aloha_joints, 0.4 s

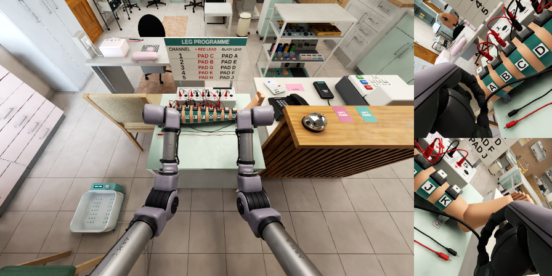R joints 37 -11 81 -26 -79 2, 655 -246 995, 1 -23 -97, 99 -11 4, 0, tips 15 36 108, 22 57 110, 5 45 62, -12 42 56, -28 40 51. L joints 38 -12 79 -28 -80 4, 656 242 993, -1 23 -97, -99 -16 -3, 0, tips 15 -36 108, 22 -57 109, 5 -45 62, -12 -43 56, -28 -40 51. Torso joints 802. Base. Head 0 60. Camera 227 0 1579, 50 0 -87, 0 -100 0
[0.655, -0.203, 1.373, -0.495, -1.395, 0.077, 0.00, 0.015, -0.036, 0.108, 0.022, -0.057, 0.109, 0.005, -0.045, 0.062, -0.012, -0.043, 0.056, -0.028, -0.040, 0.051, 0.640, -0.190, 1.408, -0.456, -1.387, 0.028, 0.00, 0.015, 0.036, 0.108, 0.022, 0.057, 0.110, 0.005, 0.045, 0.062, -0.012, 0.042, 0.056, -0.028, 0.040, 0.051, 0.802, 0.000, 0.000, 0.000, 0.002, 1.048]

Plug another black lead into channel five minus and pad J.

[0.743, -0.117, 1.618, -0.120, -1.746, 0.099, 0.00, 0.017, -0.044, 0.105, 0.021, -0.048, 0.104, 0.005, -0.045, 0.062, -0.012, -0.042, 0.056, -0.027, -0.040, 0.051, 0.745, -0.110, 1.625, -0.108, -1.752, 0.091, 0.00, 0.017, 0.045, 0.104, 0.021, 0.048, 0.105, 0.005, 0.045, 0.063, -0.012, 0.043, 0.056, -0.027, 0.039, 0.051, 0.802, 0.000, 0.000, 0.000, 0.005, 1.048]
